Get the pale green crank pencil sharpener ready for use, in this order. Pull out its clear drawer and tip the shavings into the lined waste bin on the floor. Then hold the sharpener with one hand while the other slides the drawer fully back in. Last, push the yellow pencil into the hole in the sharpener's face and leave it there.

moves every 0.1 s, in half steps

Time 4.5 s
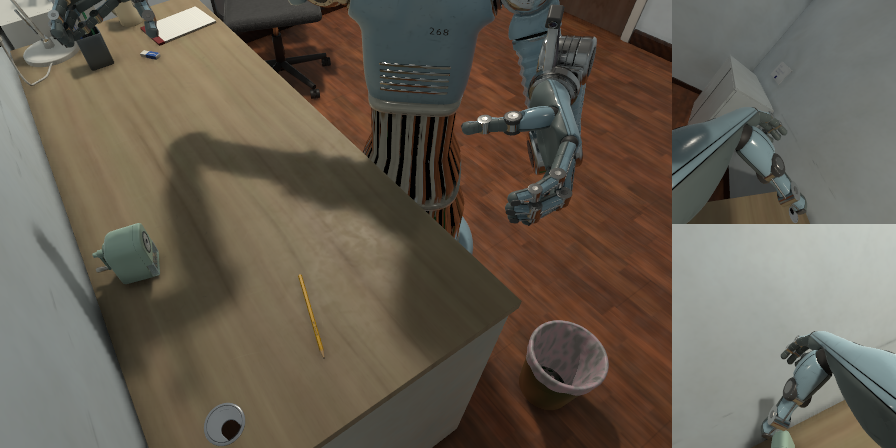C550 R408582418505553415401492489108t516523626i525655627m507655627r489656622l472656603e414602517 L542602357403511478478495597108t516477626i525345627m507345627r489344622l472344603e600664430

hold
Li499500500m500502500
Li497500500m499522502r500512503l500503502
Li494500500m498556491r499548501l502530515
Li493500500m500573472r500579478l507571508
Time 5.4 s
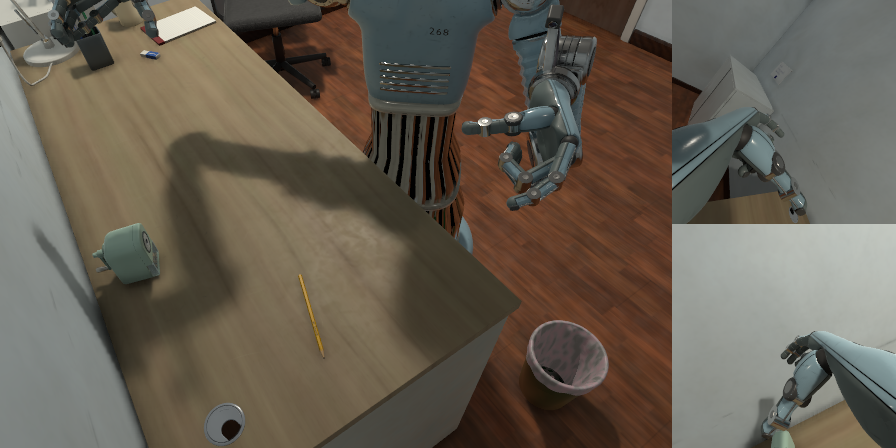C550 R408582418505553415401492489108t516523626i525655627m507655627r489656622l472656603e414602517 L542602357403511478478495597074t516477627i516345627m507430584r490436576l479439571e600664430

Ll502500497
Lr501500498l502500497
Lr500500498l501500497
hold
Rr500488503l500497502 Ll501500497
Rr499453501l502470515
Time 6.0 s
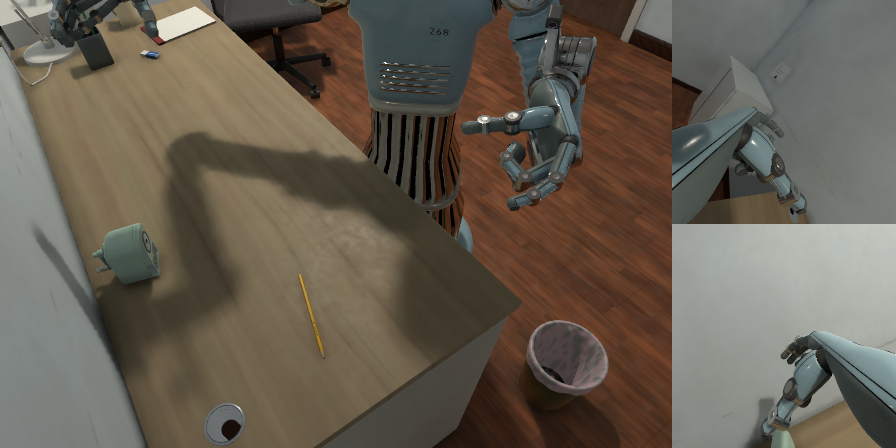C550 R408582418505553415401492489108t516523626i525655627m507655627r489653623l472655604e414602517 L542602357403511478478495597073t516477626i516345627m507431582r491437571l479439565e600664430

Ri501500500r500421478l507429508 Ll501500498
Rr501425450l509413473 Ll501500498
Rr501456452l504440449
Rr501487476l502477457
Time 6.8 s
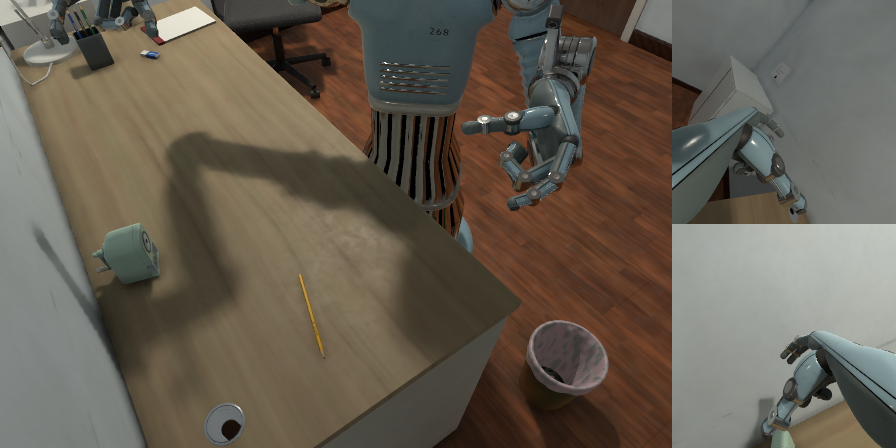C550 R408582418505553415401492489108t516523626i526655627m507655627r490564574l479561568e414602517 L542602357403511478478495597073t516477626i516345627m507431582r490437571l479439563e600664430

R496498495503498501500t500502500i500498500m500498500 L492498494497502497500t500495500i500505500
R491494486506496505500t500505501i500495501m500495501r500499496l501500496 L476496484491504492500i500505500
R484490476507496508500t500503501i500498501m500498501r500500499 L461496475486506488500t500495500i500505500
R480488471509494510500t500499500i500499500m500499500r500500501l501500500 L447494471481508485500t500499500i500502500
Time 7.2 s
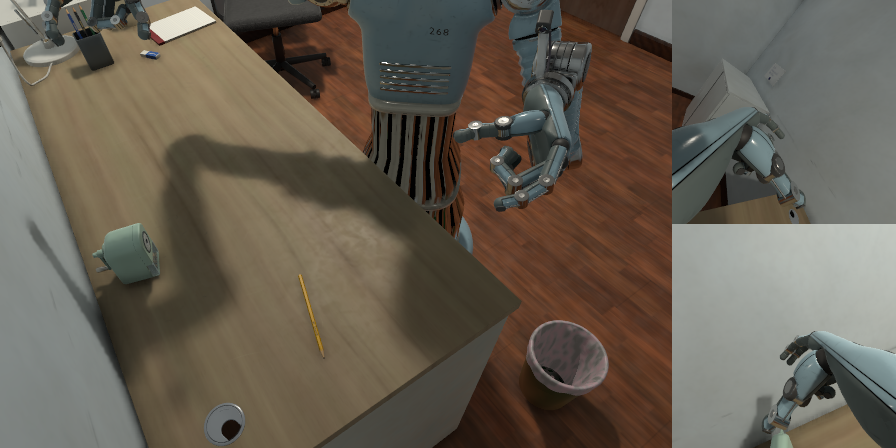C550 R406582416505555417401490487108t516527627i526652628m507652628r490563570l479561563e413600516 L539602355403514480480500598066t516473626i516350627m507431582r490437571l479439563e599663428

R479488467512492511500t500498499i500501499m500501499 L440494470478510482500t500495501i500508502m500501498r500500499l501500498
R478490463513490515500 L434496477475510481500t500499500i500501500m500501500r500500501l501500500
R480492462512488517500 L434498483473510479500t500496501i500506502m500501498r500500499l501500499
R482496464512488519500 L434498489471512480500t499500500i500498499m500500501r500500501l501500501
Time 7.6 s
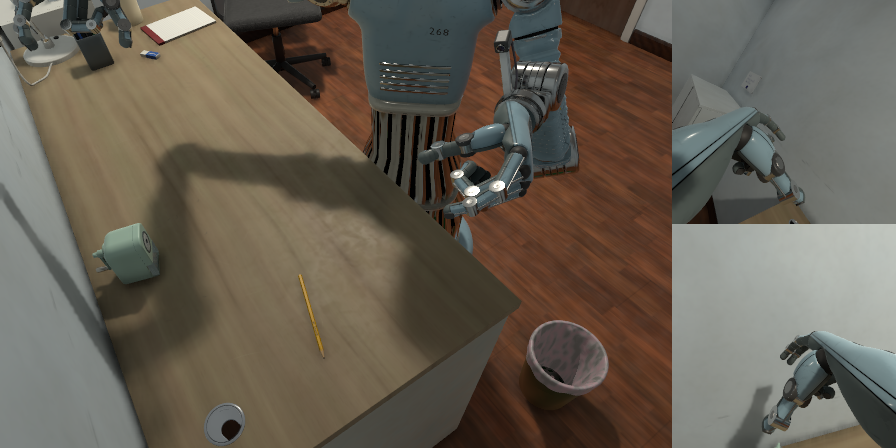C550 R401580407505564424405480477108t516527626i526652627m507652627r490563571l479561563e413595513 L523601349405526484490522597060t516469627i516355628m507432581r491437571l480439563e596660423

R485498467512488519500t500499500 L436500497469512482500t499500500i500498499
R490502468512488519500 L440502502469510482500t500501500
R494504473510488520500 L440504510469512482500
R497508476511488522500 L442504514469512482500
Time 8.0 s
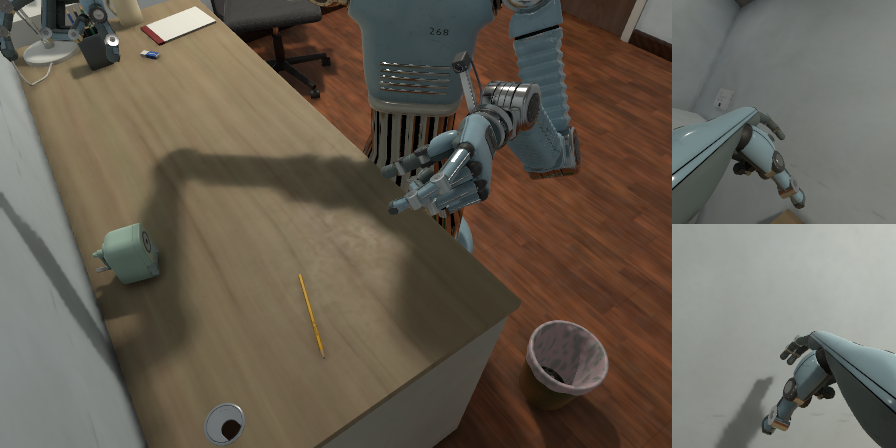C550 R398581400502572430411470466108t516526626i526652627m507652627r490563571l479561563e412592512 L510602349408536485503544590062t516471628i516353627m507431581r491437572l480440563e595659421

R500510479511488522500e501490504 L445506519470512484500
R502514480510488520500 L448508523470512484500
R503516484508488520500 L451508524470512484500
R504518486508488520500 L453510525470512484500
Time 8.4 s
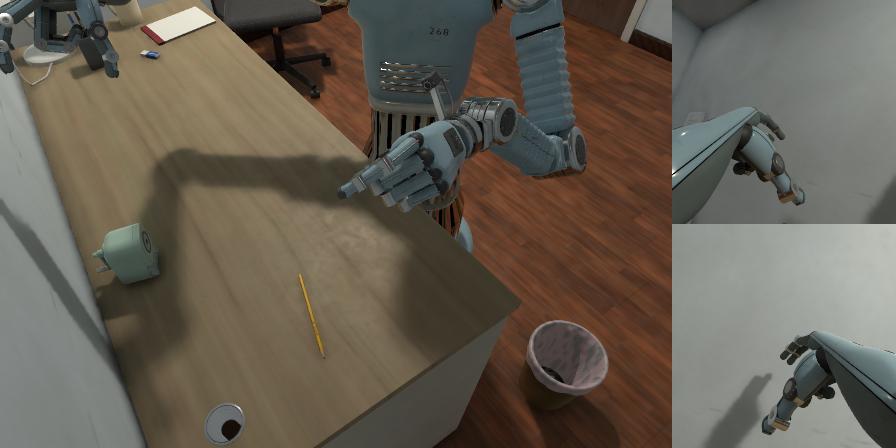C550 R398584396496577436420459456108t516526626i526652627m507652627r490563571l479561563e413590512 L498604353412544484517562576060t516469627i516353627m507431581r491437572l480440563e596657419

R505518488508488520500 L454508527470514484500
R507518489511488522500 L456508526470514484500
R508520491511488522500 L458510526471514486500
R508522493508486520500 L460512525471514486500
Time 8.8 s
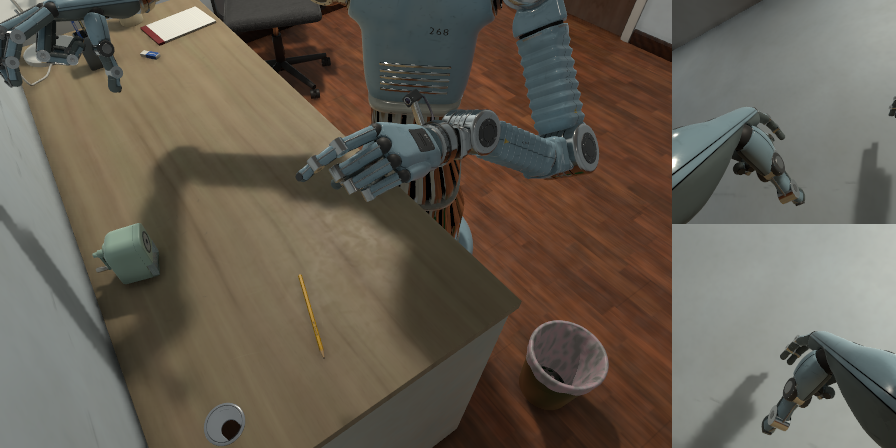C550 R399588394489580441431452446108t516526626i526652627m507652627r490563571l479561563e413591513 L489606358415549482530574560061t516469627i516353627m507431581r491437572l480440563e598653415

R508522493508486520500 L462512525470514484500
R508522493510488520500 L464512524470514484500
R509522495510488520500 L465512523471516486500
R507522496510486520500 L466512525471516486500
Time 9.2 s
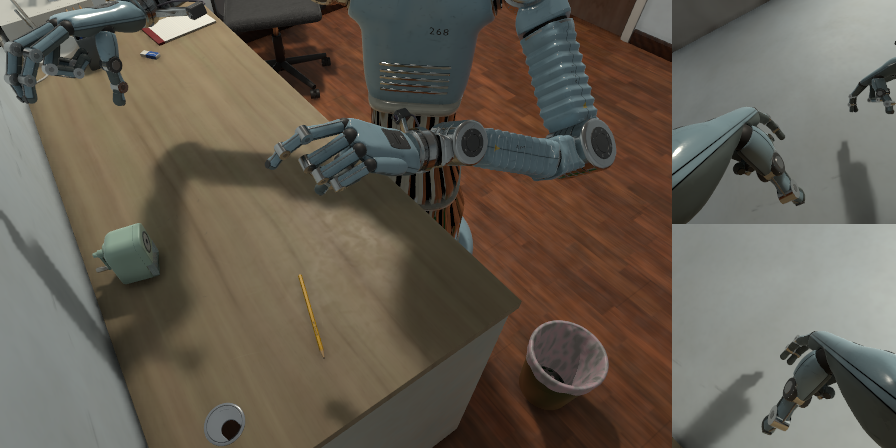C550 R400593393482582446444447436108t516526626i526652627m507652627r490563571l479561563e413592515 L481610363419554478544581538061t516469627i516353627m507431581r491437572l480440563e600645409

R508522498510486520500e504498511 L466512525471516486500
R508522498510488520500e503496510 L468512525471516486500
R510522497508488520500e502500508 L468514525471516486500
R508524498508488520500e502500508 L468514525471516486500
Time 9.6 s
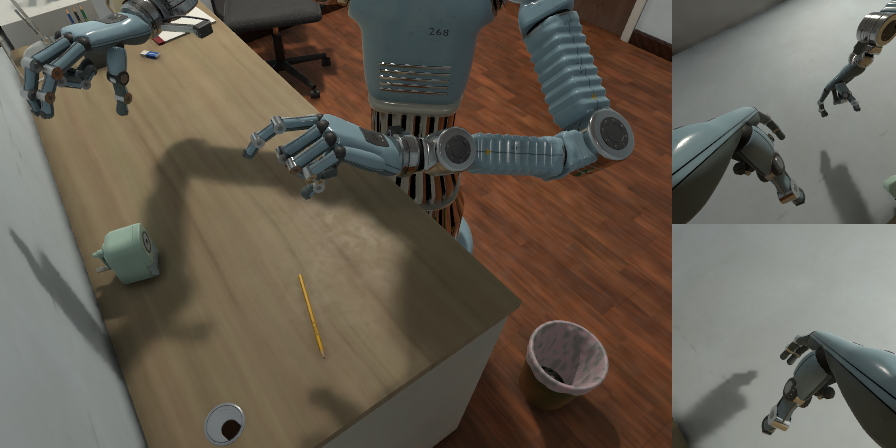C550 R402598392473583451462444427108t516526626i526652627m507652627r490563571l479561563e414592517 L473613369422557474557582510061t516469627i516353627m507431581r491437572l480440563e600636402

R508524500510486520500 L469514527471516486500
R508522500510486520500 L469514527471516486500
R508522498509488522500 L469516527471516486500
R506524498508488520500 L467516527469516489500
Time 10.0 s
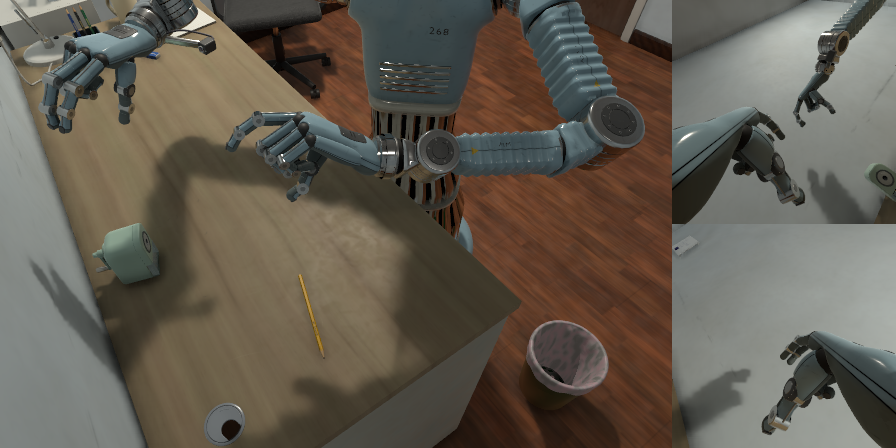C550 R403604392464581454478445419108t516526626i526652627m507652627r490563571l479561563e414592518 L466617375425559470564575485061t516469627i516353627m507431581r491437572l480440563e597626396

R506524500510486520500 L467516529469516489500
R506522500510486520500 L467516529471514486500
R508520500508486520500 L467516529471514486500
R508520500508488520500 L467516529471516486500
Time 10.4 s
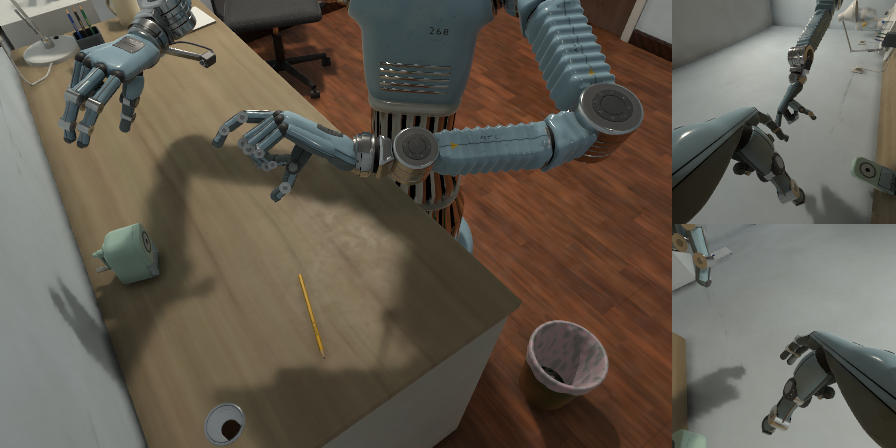C550 R404608391457578456495449414108t516526626i526652627m507652627r490563571l479561563e415591519 L458621381426558465568563461061t516469627i516353627m507431581r491437572l480440563e590617392

R506522500508488520500 L467516529469516487500
R506522500510486520500 L468516531469516487500
R504520501511486522500 L468516531471516486500
R506518500510486520500 L470514530471516488500
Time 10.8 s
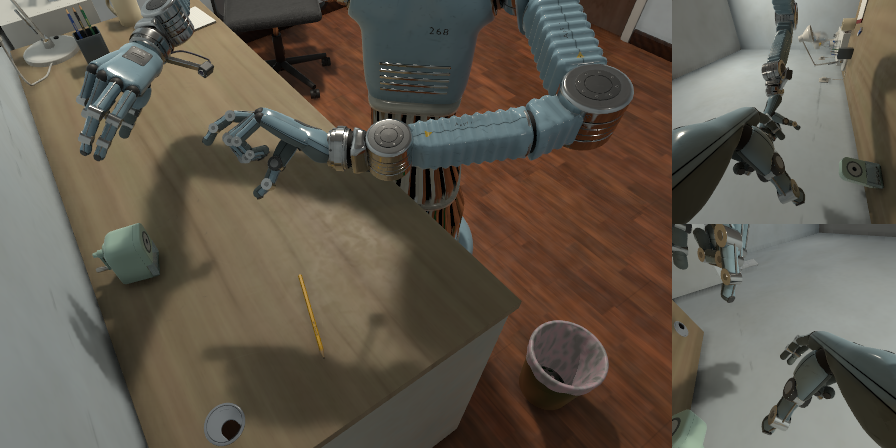C550 R405613391449574457512456411108t516526626i526652627m507652627r490563571l479561563e415589520 L451624387427556460567544440061t516469627i516353627m507431581r491437572l480440563e582606389

R508518500510486520500 L470514530471516488500
R506518500510488520500 L470516530469516487500
R504516501510488518500 L468516533469516487500
R504514501510488518500 L470514532471516486500
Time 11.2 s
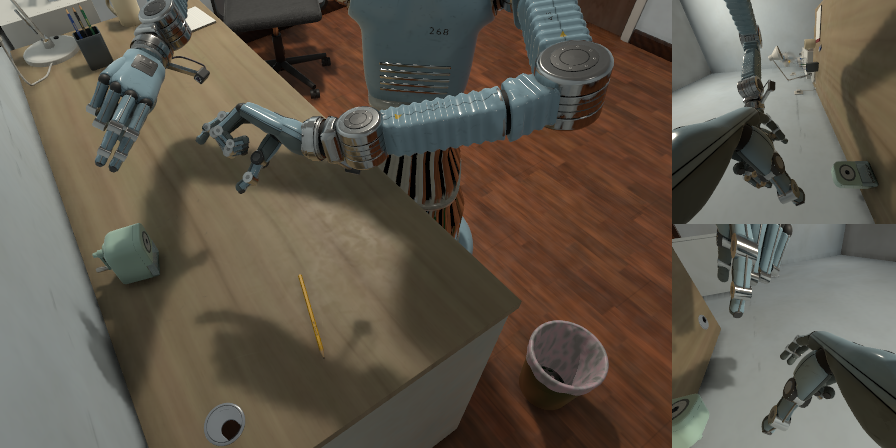C550 R405617391442569457526466410108t516526626i526652627m507652627r490563571l479561563e415586519 L444628393427553456562523425061t516469627i516353627m507431581r491437572l480440563e572596388

R506512500509490516500 L474514529473514488500
R506510500506492513500 L477512526476512489500
R504506501505492509500 L482508522481512491500
R503504501504494507500e500498500 L486504517485508492500
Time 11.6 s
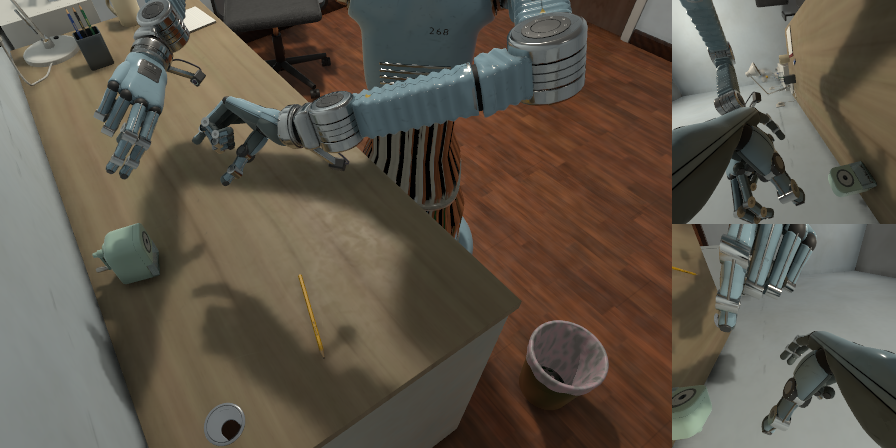C550 R406619391439566456535473410108t516526626i526652627m507652627r490563571l479561563e415583518 L439630398427551454556505417061t516469627i516353627m507431581r491437572l480440563e562587390

R503502501504496505500 L491504511490504495500
L497502503496502499500
hold
R502500499
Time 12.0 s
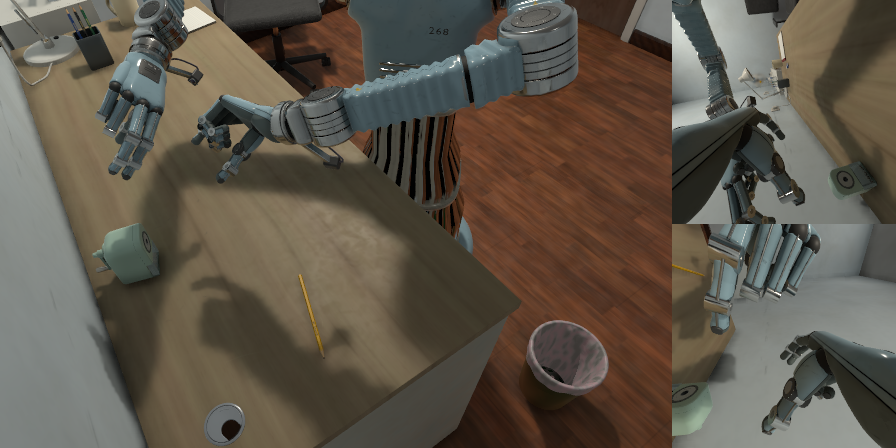C550 R406619391438565456538476411108t516526626i526652627m507652627r490563571l479561563e415583518 L437631400427550453553498415061t516469627i516353627m507431581r491437572l480440563e560585390

L501498502
hold
R500504500 L500504500
R500516500e498528501 L500516500502500499500e500520494
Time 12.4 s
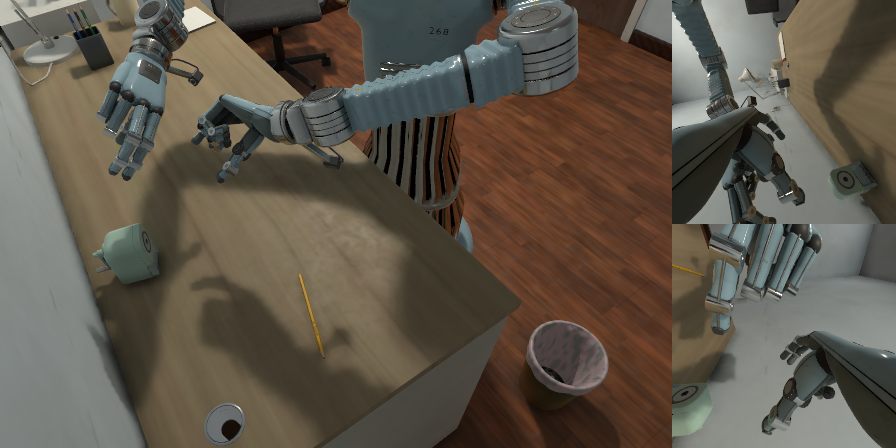C550 R406620391438565456538476411108t516526626i526652627m507652627r490563571l479561563e415583518 L437631400427550453553498415061t516469627i516353627m507431581r491437572l480440563e560585390

R499532498e498550501 L500532500e501536489
R501546497502500499500e498560501 L501546497e500544485
R501552497e497566499 L501550497e500546485
R500548500e500560500 L502548499e500544485
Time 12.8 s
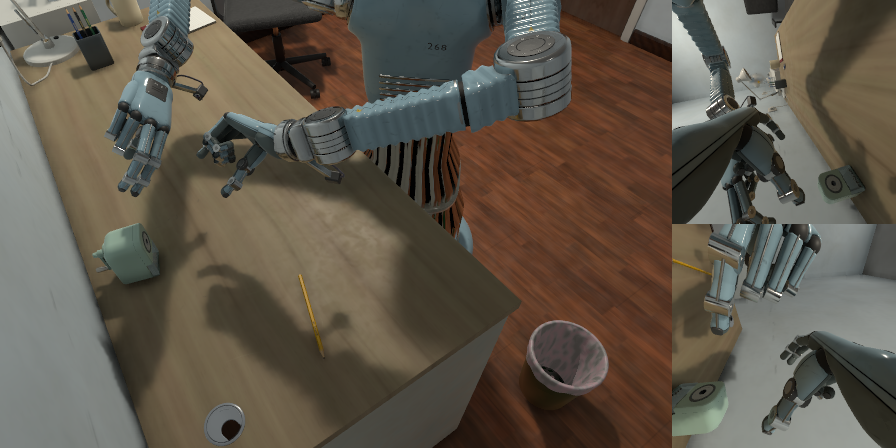C550 R406628391438566457538477410108t516526626i526652627m507652627r490563571l479561563e415596518 L437639400427551454553499415061t516469627i516353627m507431581r491437572l480440563e560594388

R500544500e501554502 L500544500500500500500e500540485
R502540499e503552501 L501540502e498538486
R502538499e503550501 L500538500e500536485
R500540500e503550501 L502540499e500536485
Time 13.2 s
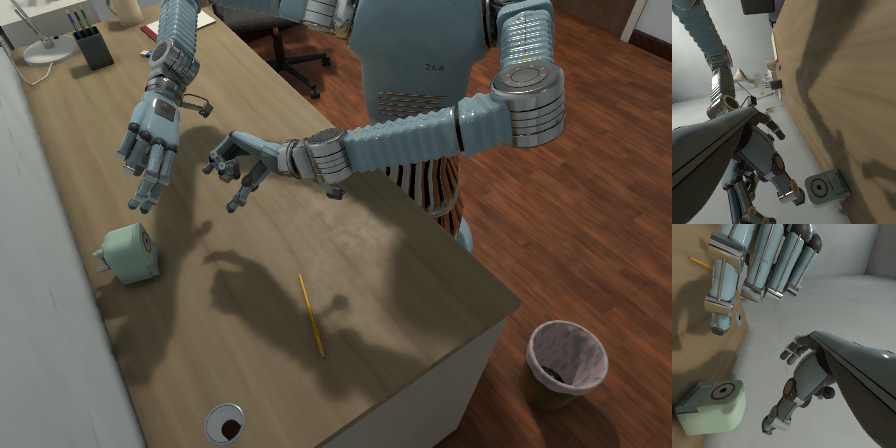C550 R406639391438565457538477410108t516526626i526652627m507652627r490563571l479561563e415607518 L437650400427551454553499415061t516469627i516353627m507431581r491437572l480440563e560603384

R501538502e503548501 L503538501e500534485
R501536502e503546501 L501534502e498532486
R501532502e504544501 L501534502e498530486
R501532502e505546503 L500534500e498530486
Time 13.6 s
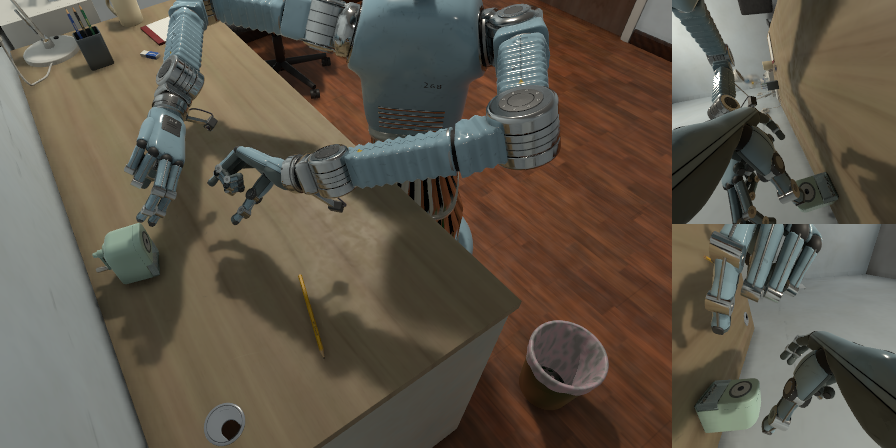C550 R406647391438565457538477410108t516526626i526652627m507652627r490563571l479561563e416617518 L437659400427551454553499415061t516469627i516353627m507431581r491437572l480440563e559610381

R503528501e505542503 L501526502e498524486
R501514502498500501500e506530505 L501512502498500501500e499512490
R501500502 L503502503e501500496
hold
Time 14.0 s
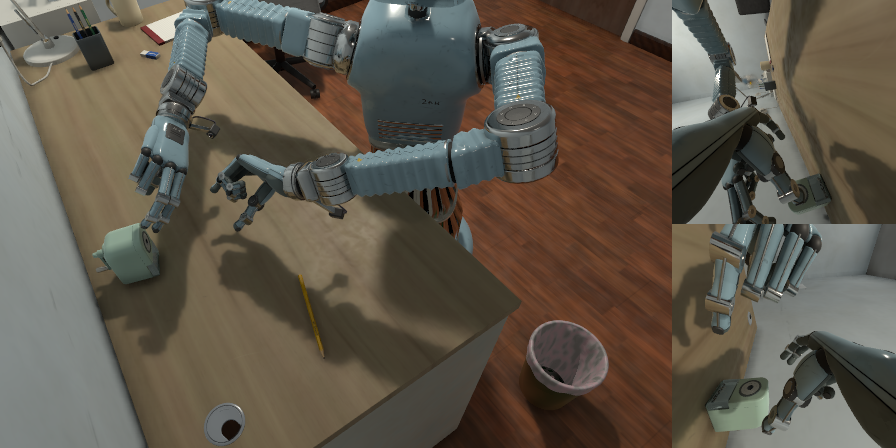C550 R406651391438565456538476411108t516526626i526652627m507652627r490563571l479561563e417624519 L437662400427550453553498415061t516469627i516353627m507431581r491437572l480440563e559613379

hold
hold
hold
R503500501 E493496
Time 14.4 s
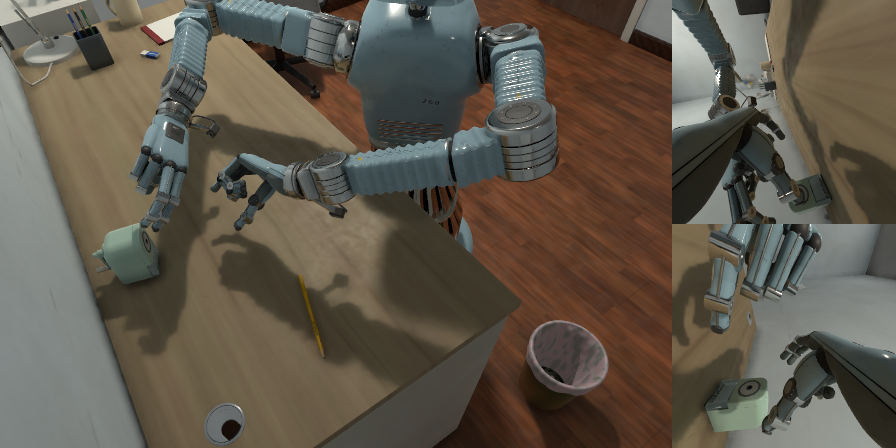C550 R406650391438565456538476411108t516526626i526652627m507652627r490563571l479561563e417623519 L437662400427550454553498415061t516469627i516353627m507431581r491437572l480440563e559613379

L500500500 E471481
E438461
E408442
E392432
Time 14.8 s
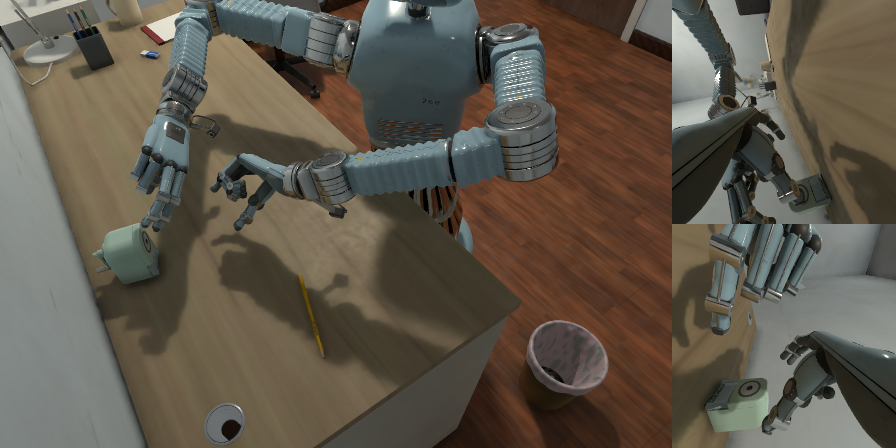C550 R406650391438565456538476411108t516526626i526652627m507652627r490563571l479561563e417624519 L437662400427550454553498415061t516469627i516353627m507431581r491437572l480440563e559613379

E395434
E419449
E452470
hold
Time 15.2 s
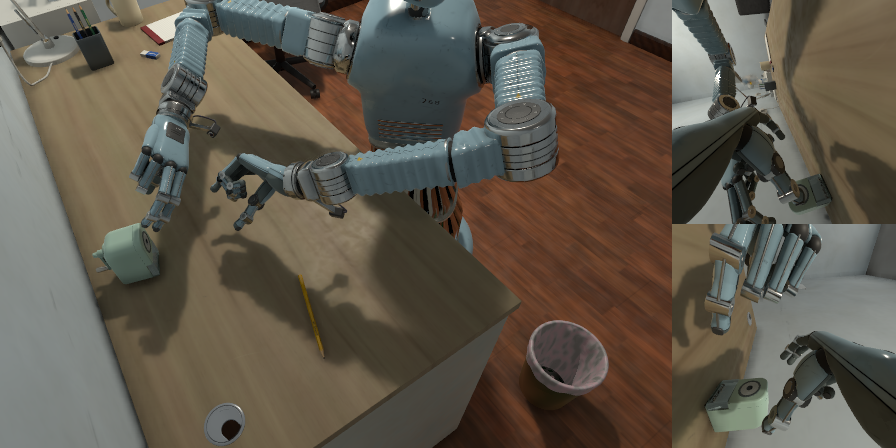C550 R406650391438565456538476411108t516526626i526652627m507652627r490563571l479561563e417624519 L437662400427550454553498415061t516469627i516353627m507431581r491437572l480440563e559613379

hold
hold
hold
hold
hold
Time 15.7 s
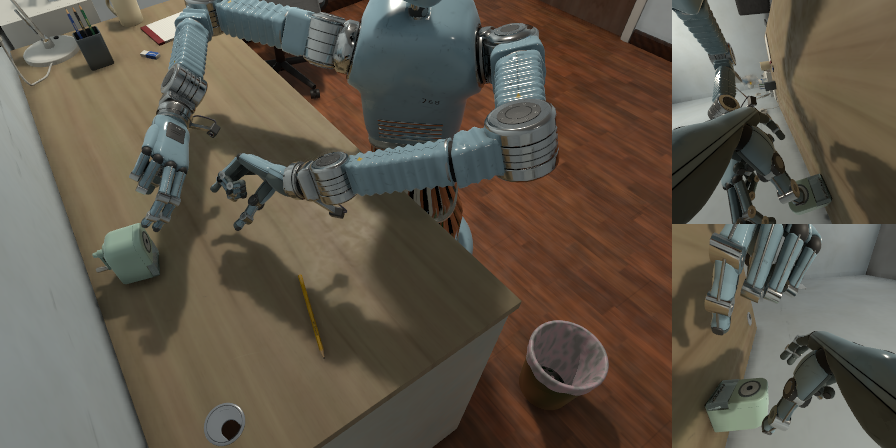C550 R406651391438565456538476411108t516526626i526652627m507652627r490563571l479561563e417624519 L437662400427550454553498415061t516469627i516353627m507431581r491437572l480440563e559613379

R489512492t500505500i500495500m500495500 L494504501
R476524482 L490510500
R465536471t500504502i500495500m500495500 L486514499
R460540467t500503501i500495500m500495500 L484516498
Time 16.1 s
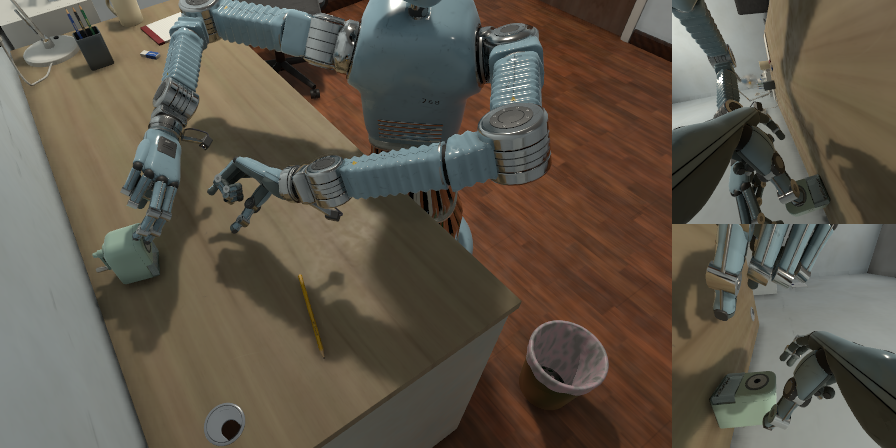C550 R401657387438565456538476411100t516530628i526647627m506647627r490563571l479561563e415625515 L435664400427550454553498415061t516469627i516353627m507431581r491437572l480440563e557615379

R459542469t500506500i500494500m500495500 L481518498
R461540473499498502500i500494500m500495500 L478520499
R469532479i500494500m500495500 L477520497
R478524483500500500500i500494500m500495500 L476522499
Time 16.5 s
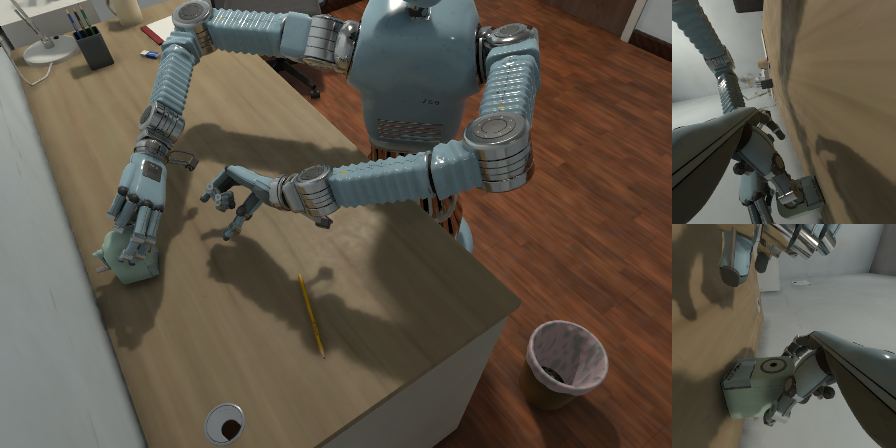C550 R393664381438565455539476411089t516535628i526640627m506641627r490563571l479561563e412629508 L431668399427550454553498415061t516469627i516353627m507431581r491437572l480440563e552619380

R487514490i500494500m500495500 L478522499
Rt500503498i500494500m500495500 L480518500499498502500
Rt500503500i500494501m500495501 L483514500
Rt500505500i500494500m500495500 L487514498
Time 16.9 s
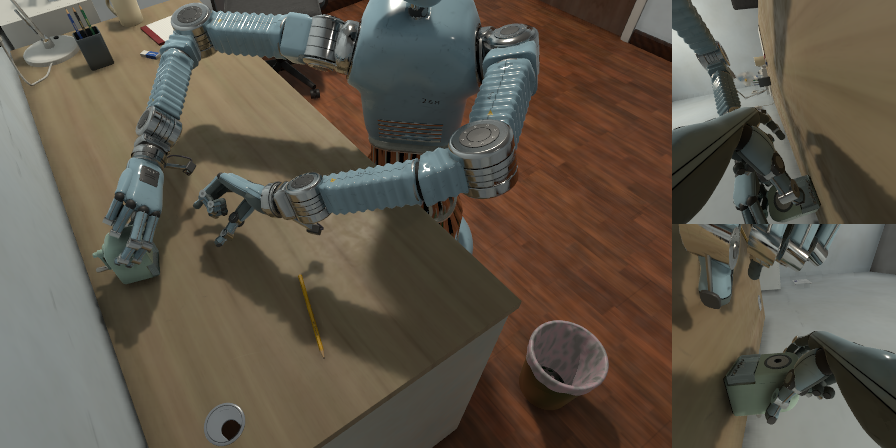C550 R391666380438565456539476411079t516537627i526631627m506634627r490563571l479561563e411629506 L425673399427550453553498415061t516469627i516353627m507431581r491437572l480440563e548624382

Rt500505500i500495500m500495500 L488512499
Rt499500500i500495500m501495500 L491508498
Rt500497500i500495500m501495500 L496504502
Ri500499500m500495500
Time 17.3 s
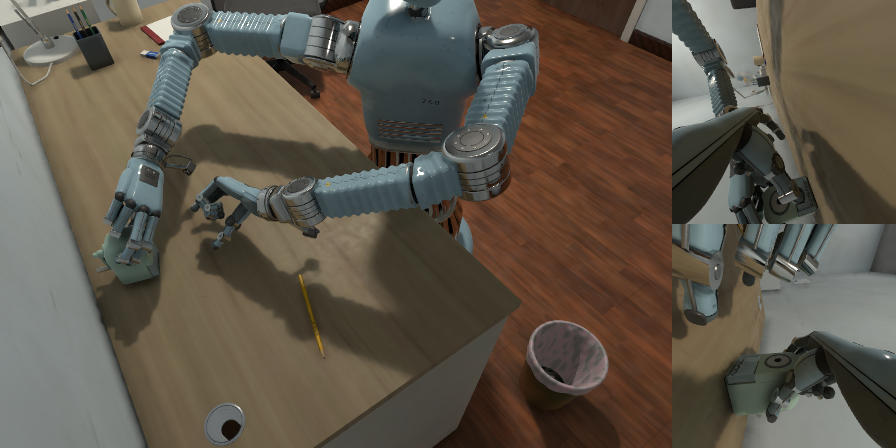C550 R391666380438565456539476411072t516539627i526626627m507629627r490563571l479561563e411629506 L424675399427550453553498415061t516469627i516353627m507431581r491437572l480440563e546626382

Ri500501500m500495500 L500500500
Rm500495500
Rt500503500i500497500m500498500l501500499
Rt500512501i499491500m500494499r500500497l501500497
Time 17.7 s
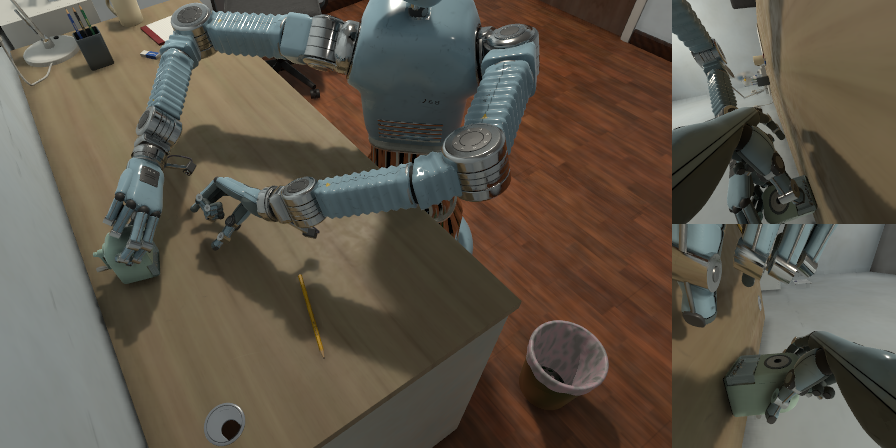C550 R392666380438565456539476411070t516539627i526625627m507625627r490563571l479561563e411629506 L424675399427550453554498416061t516469627i516353627m507431581r491437572l480440563e546626382

Rt500519502i499486500m499489499r500500496l501500496
Rt500520501i499487499m499487498
Rt500520501i499484499m500484498r500500496l501500496
Rm500484497r500500496
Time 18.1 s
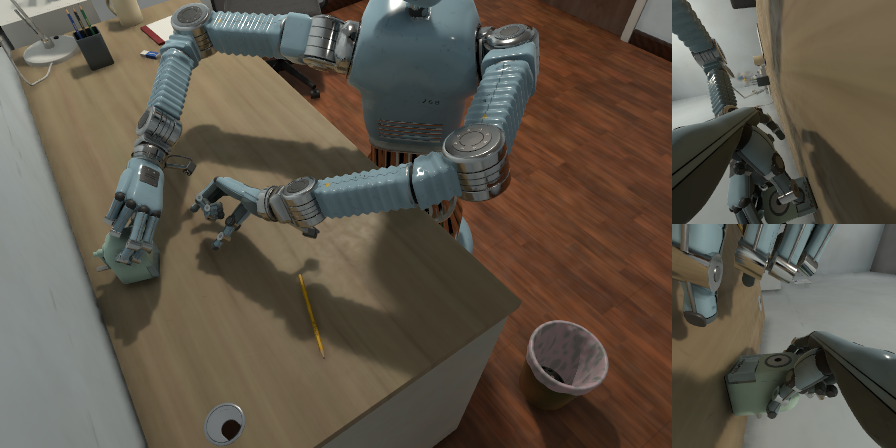C550 R392666380438565456539476411063t516545629i526624628m507625627r491563566l479561558e411629506 L424675399427550453554498416061t516469627i516353627m507431581r491437572l480440563e546626382

Rl501500497
Rr499500496l501500497
R502498501
R506494505500494500500r499500496l500500497 L497502498
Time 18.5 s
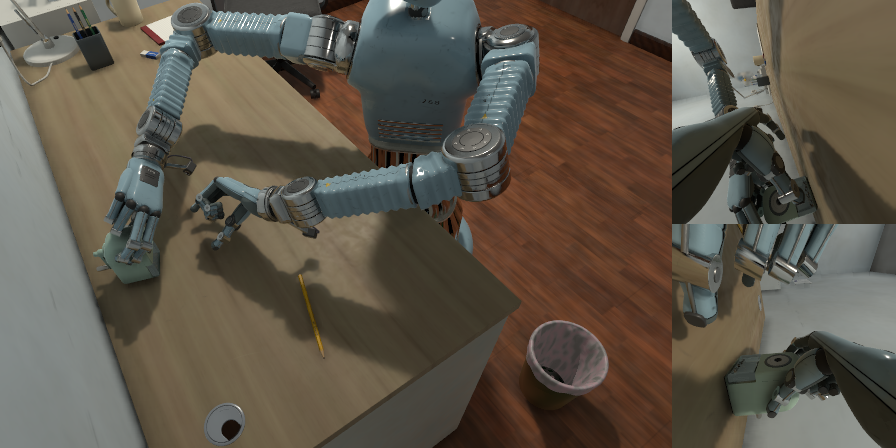C550 R392666380438565455539476411063t516545629i526624628m507625627r491562562l479561555e411629506 L424675399427550453554498416061t516469627i516353627m507431581r491437572l480440563e546626382

R516490509500486500500 L492504494
R524490511500480500500r500501497l500500497 L489504492
R529494515500476500500 L486504492
R528496513500474500500r500502498l500501498 L488506493
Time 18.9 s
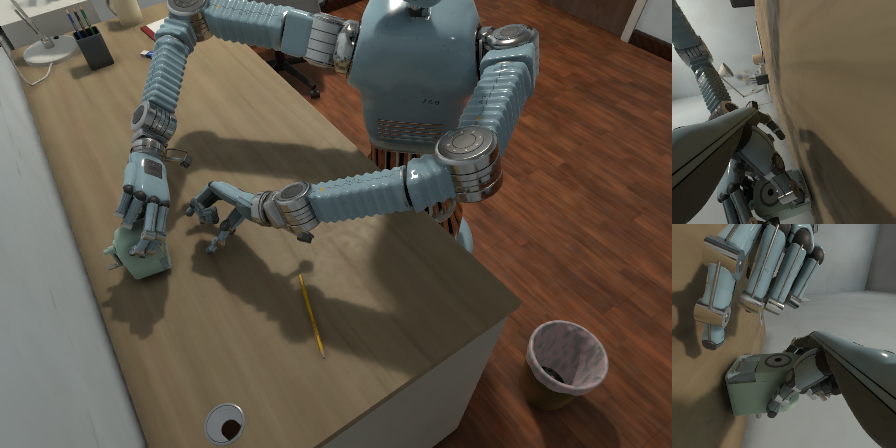C550 R396664382445565447551476417063t516545629i526624628m507625627r491563559l478561552e412619506 L421676397427550453553498416061t516469627i516353627m507431581r491437572l480440563e543627384

R524500511500478500500 L489506494
R520504507500484500500 L490504493
R512508507500490500500 L492502494
R508506503500494500500 L495502496
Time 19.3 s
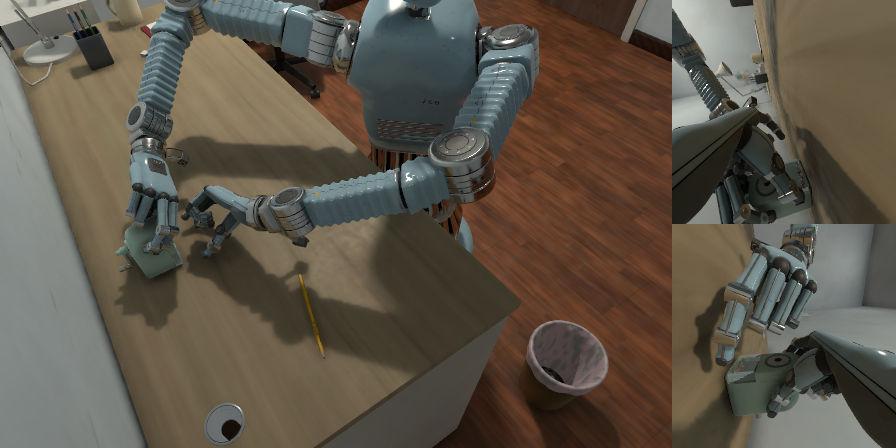C550 R401666384452565441561476425063t516545629i526624628m507625627r491564558l478562551e412614505 L419677396427550453553498415061t516469627i516353627m507431581r491437572l480440563e541629385

L498500499
hold
hold
hold
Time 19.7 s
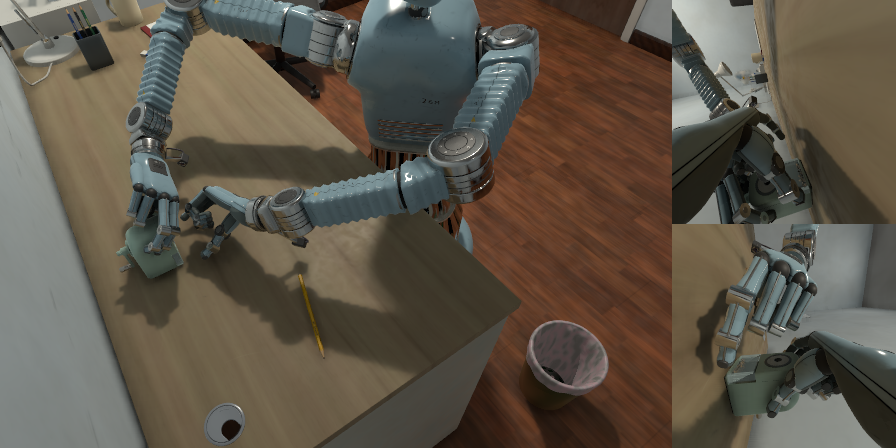C550 R401666384453565440562476425063t516545629i526624628m507625627r491564558l478562551e412614504 L418677395427550453553498416061t516469627i516353627m507431581r491437572l480440563e541629385

L490500490500502500500t500499501i500505500
R500502500 L477502480501506498500t500497501
L470504477t500495499i500505500
L469502479500504500500i500505500
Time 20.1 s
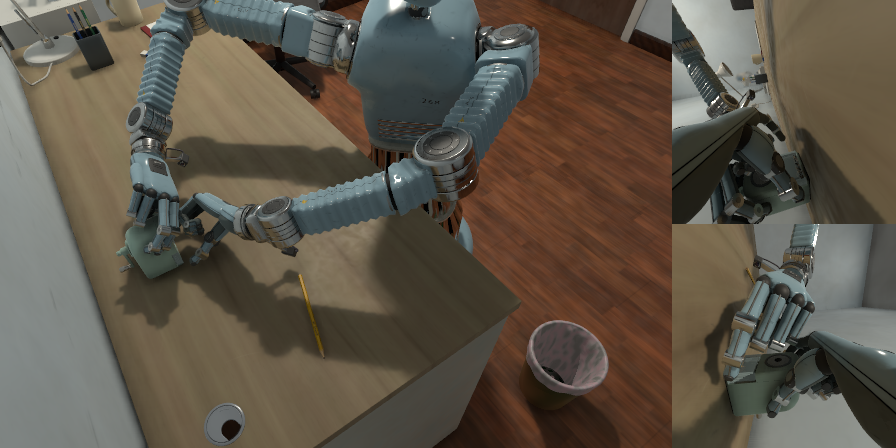C550 R401666384453565440562475425063t516545629i526624628m507625627r491564558l478562551e412614504 L413678392426551456551498414054t516465628i516358627m507431581r491437572l480440563e536631388

R502502501 L472500481i500505500
L476500485i500505500
L486500492t501496499i500505500
R500502500 Lt500498500i500505500
